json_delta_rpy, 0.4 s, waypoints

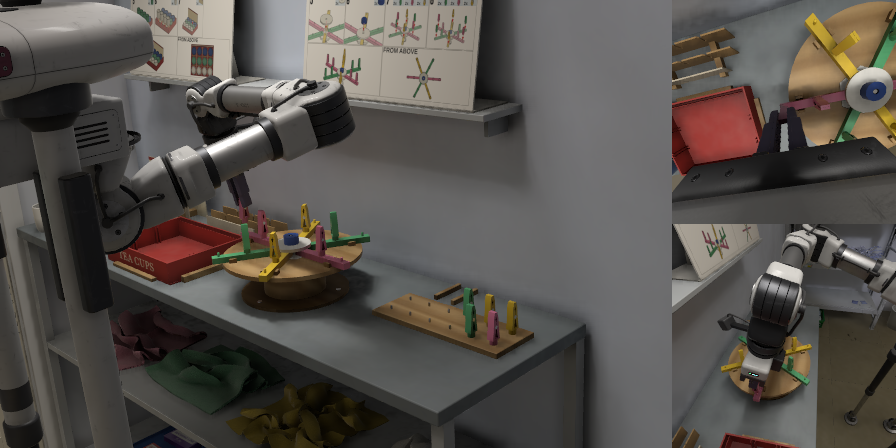R 663 232 161, 25 0 -97, -2 -100 -1, 11. Base. Camera -351 -1126 642, 65 70 -31, 71 -70 -7

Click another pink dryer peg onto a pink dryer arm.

{"arm": {"position": {"x": 1.1, "y": -2.0, "z": -8.1}, "rotation": {"roll": 0.0, "pitch": 0.0, "yaw": -0.1}, "grip": 0.00}, "base": {"forward": -0.2, "left": 0.0, "turn_left": 0.0}}
